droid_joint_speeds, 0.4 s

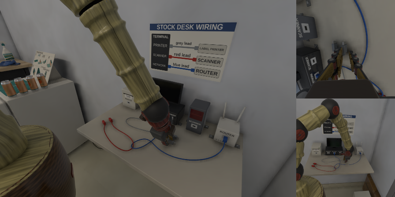R joints 23 16 39 97 70 25 -27, 611 -126 30, 42 25 -87, -76 -43 -49, 20. Torso joints 233. Base. Camera 312 -476 483, 43 77 -47, 87 -49 1

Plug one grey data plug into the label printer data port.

[-0.05, 0.10, -0.11, 0.01, -0.15, -0.05, 0.18, 0.85, 0.000, 0.000, 0.000, 0.000]
